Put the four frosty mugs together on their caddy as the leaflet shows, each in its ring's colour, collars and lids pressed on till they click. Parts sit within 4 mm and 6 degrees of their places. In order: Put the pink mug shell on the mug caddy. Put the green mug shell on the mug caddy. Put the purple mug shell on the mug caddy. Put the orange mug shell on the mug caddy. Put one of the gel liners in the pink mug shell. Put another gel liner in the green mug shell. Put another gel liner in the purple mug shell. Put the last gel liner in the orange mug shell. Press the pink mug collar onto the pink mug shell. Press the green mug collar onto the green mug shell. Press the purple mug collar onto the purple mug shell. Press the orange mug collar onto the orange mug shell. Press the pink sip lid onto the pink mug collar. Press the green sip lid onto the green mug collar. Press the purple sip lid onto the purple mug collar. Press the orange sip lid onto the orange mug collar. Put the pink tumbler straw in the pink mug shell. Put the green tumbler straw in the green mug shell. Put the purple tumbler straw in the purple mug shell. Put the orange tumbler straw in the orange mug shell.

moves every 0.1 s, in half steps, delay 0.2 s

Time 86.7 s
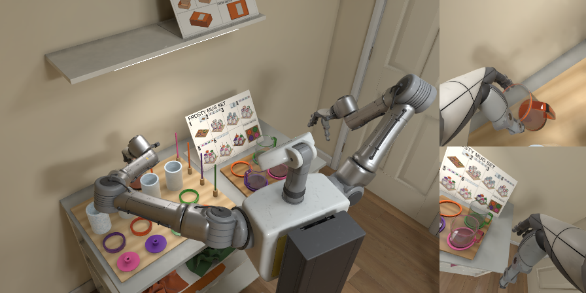C540 R616760591500600500458500591104t509490633i525612635m507613635r489613631e657656505 L402795566499600501565501424084t511497634i526396637m507397635r489456569e409726458

Lt500475499r500500497
Lt500474499m500516499r500499497
L503484500t500474499r500499497e503490507
L506460499t500474499r500499497e502476504
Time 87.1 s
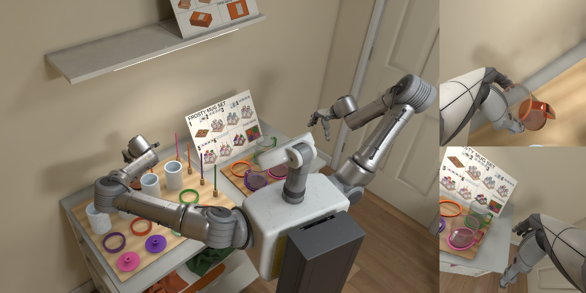C540 R615760591500600500458500591104t509490633i525612635m507613635r489613631e657656505 L401795567499600501565501424083t511497634i525397637m506398635r489456565e409726458

L514430500500508500500t500474499r500499497e501462496
L530410502500520500500t500474499e502454497
L544400507500530500500t499474499r500499499e503452495
L553404508500536500500t499474499r500499499e506454499
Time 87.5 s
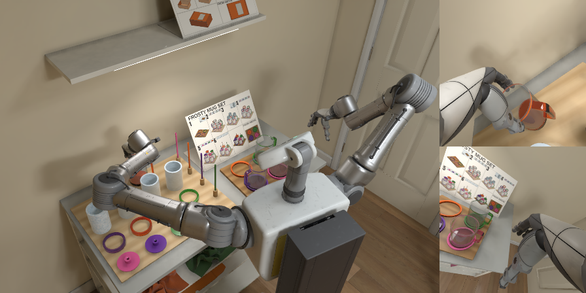C540 R615760591500600500458500591104t509490633i525612635m507613635r489613631e657656505 L405782567499600501560502420083t511497634i525397637m507398635r489455561e409719457

L558412511500538500500t499474499e508458503
L559422510500538500500t499474499i500508501
L561432511500540500500t499474499
L562440509501540498500t499474498
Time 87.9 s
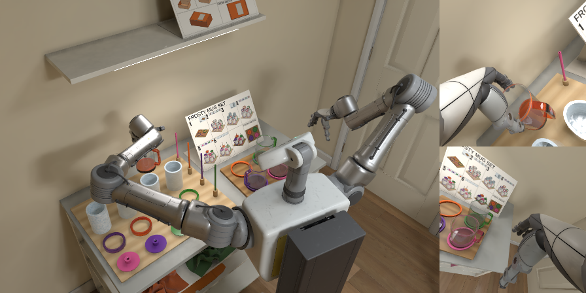C540 R615760591500600500458500591104t509490633i525612635m507613635r489613631e657656505 L416764569499600501536502407083t511497634i525397637m507398635r489454560e410710456

L564448510500538497500t499474498
L565450511498538499500t499474498
L566456510500538500500t498475499
L566456510501538498500t498475499e514480525
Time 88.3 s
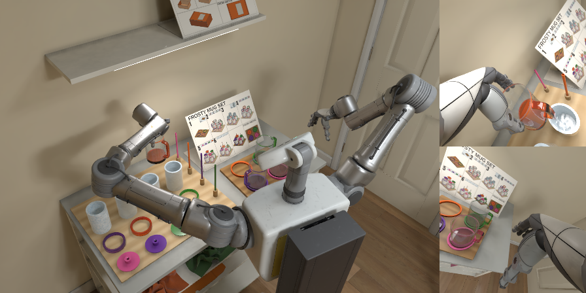C540 R615760591500600500458500591104t509490633i525612635m507613635r489613631e657656505 L428754572500600501512501401083t511497634i526397636m507398635r489454560e411706458

L562460509501538498500t498475499m500516499
L562458509500540500500t498474499
L562464509498540499500t498474499
L562468509498538499500t498474499
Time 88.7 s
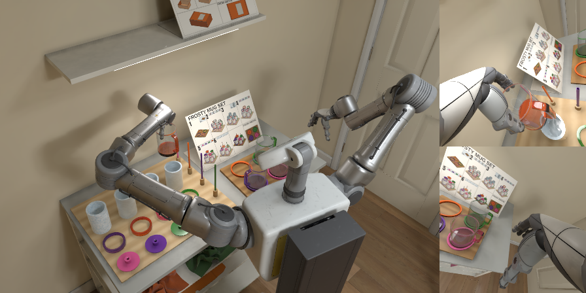C540 R616760591500600500458500591104t509490633i525612635m507613635r489613631e657656505 L443745575500600502479502402083t511497634i526397637m507398635r489454560e415702464

L565476511500538500500t498474499
L568484511501538498500t498474499
L566490510501538498500t498474499
L566494510500538500500t498474499e527506548
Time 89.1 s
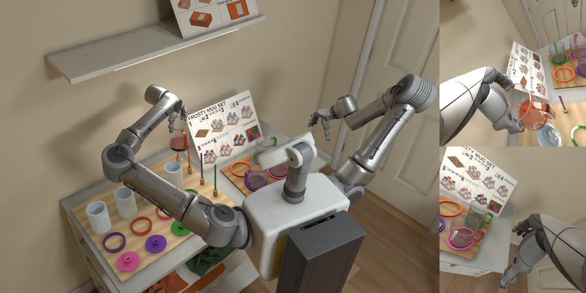C540 R616760591500600500458500591104t509490633i525612635m507613635r489613631e657656505 L457740578500600501452501412083t511497634i526397637m507398635r489454560e418702472

L568496511500538500500t498474499e530506551
L571496510498538499500t498474498e534510553
L569502509498538499500t498474498e535514554
L569504509501538498500t498474499e537518555
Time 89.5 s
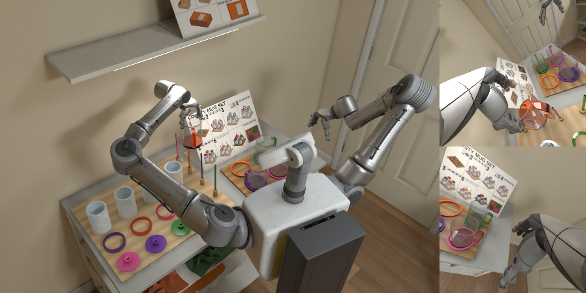C540 R616760591500600500458500591104t509490633i525612635m507613635r489613631e657656505 L470739580500600501432501427083t511497634i526397637m507398635r489454560e423702479

L566514510501538498500t497474499e540522558
L564524510500538500500t497474499e545524558
L562534509500538500500t497474499e544530553
L560540508501538498500t497474498e545534554
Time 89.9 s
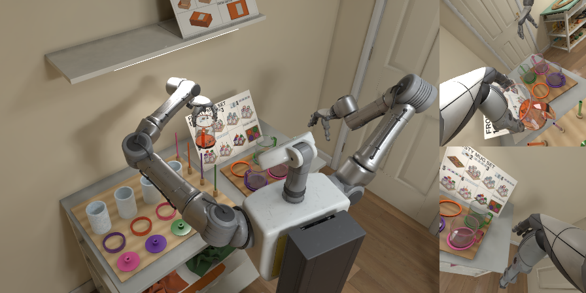C540 R616760591500600500458500591104t509490633i525612635m507613635r489613631e657656505 L484742583501600501414501449083t511497634i526397637m507398635r489454560e430705490

L558546509500538500500t497474498e551534553
L556550507500538500500t497474498
L559552507500538500500t497474499
L562552509500538500500t497474499m500516499
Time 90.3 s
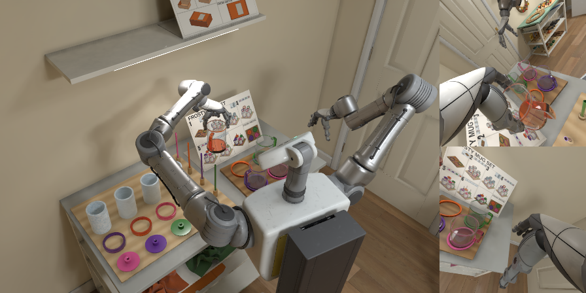C540 R616760591500600500458500591104t509490633i525612635m507613635r489613631e657656505 L497751585501600500403501475083t511497634i526397637m507398635r489454560e439712500

L566556510500538500500t497474499
L569560509500538500500t497474499
L571562510500538500500t497474498
L574562510502536501500t497474498e603526545
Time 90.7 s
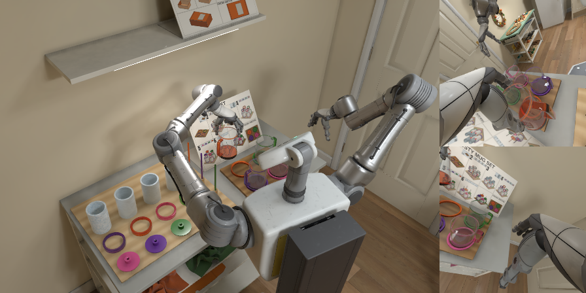C540 R616760591500600500458500591104t509490633i525612635m507613635r489613631e657656505 L513765588502600499400502507083t511497634i526397637m507398635r489454560e457722513

L565554509502528501500t497474498
L545538505502518501500t497474499
L527524500500510500500t497474499
L514512498t497474499
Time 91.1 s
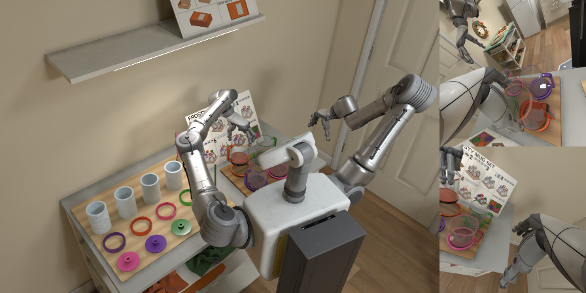C540 R616761591500600500458500591104t509490633i525612635m507613635r489613631e657656505 L525776591501600499404502527083t511497634i526397637m507398635r489454560e471726519

L507504497t497474499
L501498498502500501500t497474498
Lt497474498
Lt497474498
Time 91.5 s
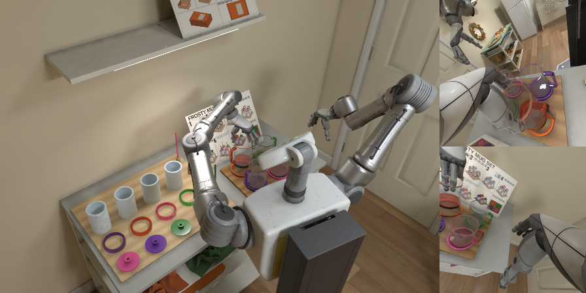C540 R616760591500600500458500591104t509490633i525612635m507613635r489613631e657656505 L528779591501600499405502530083t511497634i526397637m507398635r489454560e478728520

Lt497474499
Lt496474499
Lt496474499
L496496492t496474498
Lt496474498
Lt496474498
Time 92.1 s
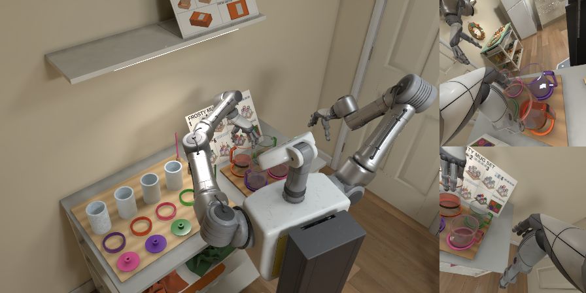C540 R616760591500600500458500591104t509490633i525612635m507613635r489613631e657656505 L528779591501600499405501530083t511497634i526397637m507398635r489454560e478728521

Lt496474499
Lt496474499
Lt496474499
Lt496474498
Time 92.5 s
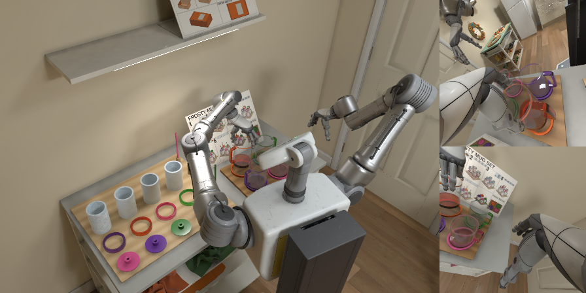C540 R616760591500600500458500591104t509490633i525612635m507613635r489613631e657656505 L528779591501600499405501530083t511497634i526397637m507398635r489454560e477728520

Lt496474498
Lt496474498
Lt496474498
Lt496474499
Lt496474499
L498502496t496474499
L498518496501500498500t496474498
L498536496t496474498
L500540497503500500500t496474498
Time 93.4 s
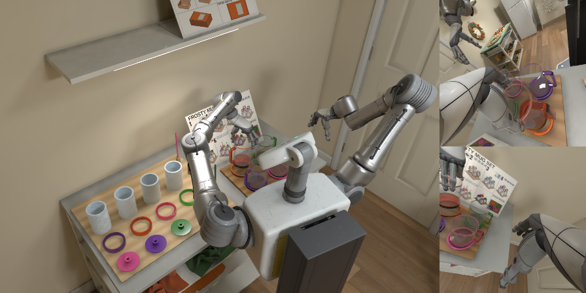C540 R616760591500600500458500591104t509490633i525612635m507613635r489613631e657656505 L528781591501600499405502530083t511497634i526397637m507398635r489454560e477729520

L500534497t496474498
L501528496t496474498
L499522494t496474499
L499520494t496474499e510506502
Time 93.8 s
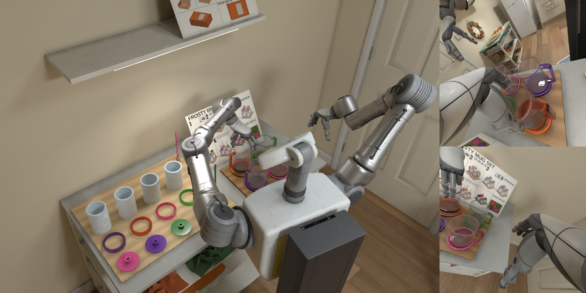C540 R616760591500600500458500591104t509490633i525612635m507613635r489613631e657656505 L528789591502600500405501530083t511497634i526397636m507398635r489454560e477734520

L499518494t496474499m501516499
L500510497t496474498
Lt496474498
Lt496474498
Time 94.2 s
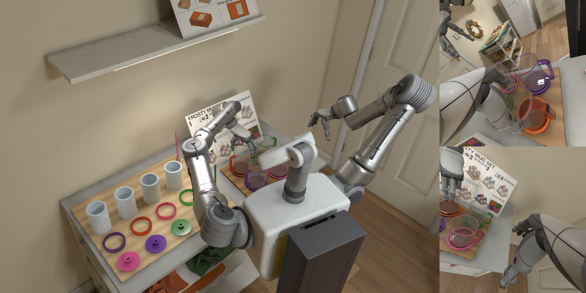C540 R616760591500600500458500591104t509490633i525612635m507613635r489613631e657656505 L528793591502600500405501530083t511497634i526397637m508398635r489454560e477735520

Lt496474498i498508501
Lt497481500i499506501m500512500
Lt499494500i500502500m500504500
Lt500501500i500499500m500499500
hold
Li500499500m500499500
Lt500500501i500499500m500499500
Lt500502500i500497500m500497500
Lt499507500i500496500m500495500r500501503
L499498494t499507499i499495499m499496500r500502506
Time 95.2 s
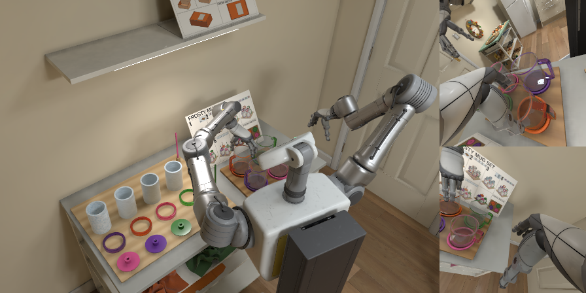C540 R616760591500600500458500591104t509490633i525612635m507613635r489613631e657656505 L528793591502600500405501530088t510500634i527395636m508395635r489454560e477736520

Lt499505500i499496499m499498500r500503507
L498494496m499500500r500502507
L498474496i500499500r500501505
L493452493t500501500m500499500
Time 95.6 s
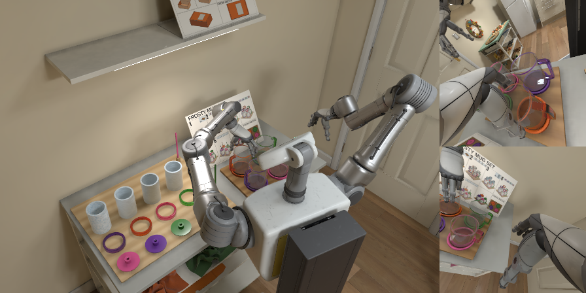C540 R616760591500600500458500591104t509490633i525612635m507613635r489613631e657656505 L528793591502600500405501530100t509507634i526389635m507391635r489456567e477736520

L476440488500498500500r500500502
L458438483500494500500i500501500m500499500
L432448475500492500500e432476479
Re501502508 L413462468500492500500e421480469
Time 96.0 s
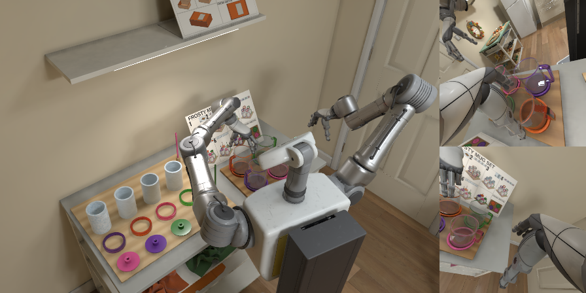C540 R616760591500600500458500591104t509490633i525612635m507613635r489613631e657656505 L525784590501600501404501529102t509508634i526389635m507391635r489457571e470731518

L399470466498490499500e420486464
L398472465497490500500
L399476463499490502500
L399474463499488502500
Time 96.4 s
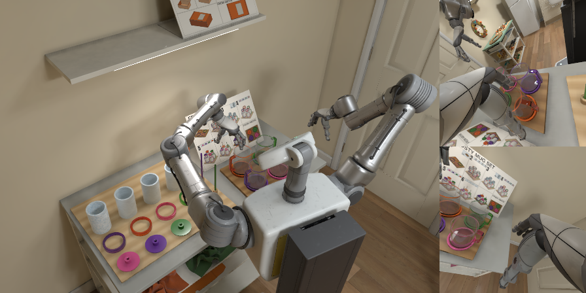C540 R615760591500600500458500591104t509490633i525612635m507613635r489613631e658656505 L506776584501600501402501522101t509508634i526390635m507390635r489457571e451727510

L398474465497488500500e441484456
L396474464497488500500
L398476465500488500500
L398482465500488500500
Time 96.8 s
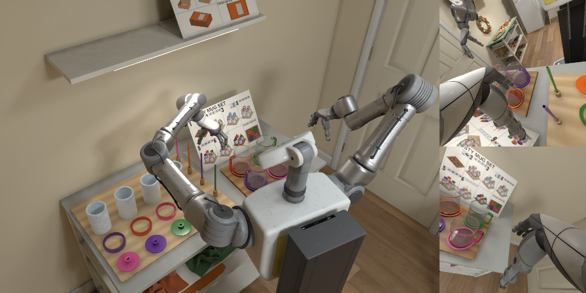C540 R616760591500600500458500591104t509490633i525612635m507613635r489613631e658656505 L485770577500600500401500514101t509508634i526390635m507390635r489457571e436724499

L398492465498488499500
L399506466497490500500e465500459
Re490502503 L405524468499490502500e469506464
L419536470500492500500e473518469
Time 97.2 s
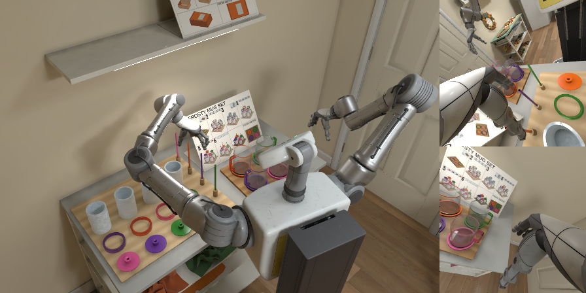C540 R616760591500600500458500591104t509490633i525612635m507613635r489613631e659656506 L463768570501600500400501505101t509508634i526390635m507390635r489457571e426724488

L438536476e484520481
L460524484499498502500
L480514491499498502500
L491504496
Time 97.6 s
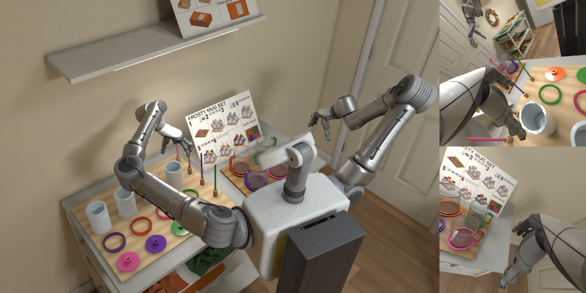C540 R615760591500600500458500591104t509490633i525612635m507613635r489613631e657656505 L447775565501600500400501501101t509508634i526390635m507390635r489457571e421727483

L495500497
hold
hold
hold
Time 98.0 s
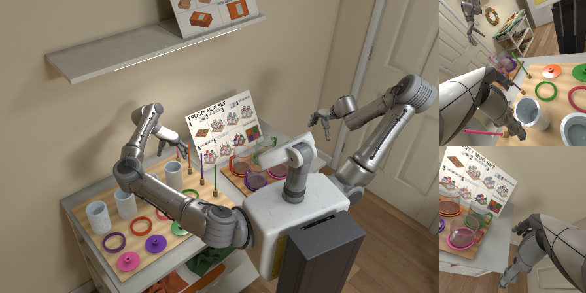C540 R616760591500600500458500591104t509490633i525612635m507613635r489613631e657656505 L445776565500600500400500500101t509508634i526390635m507390635r489457571e421727482

hold
L502498497
L504500498
L503500500
hold
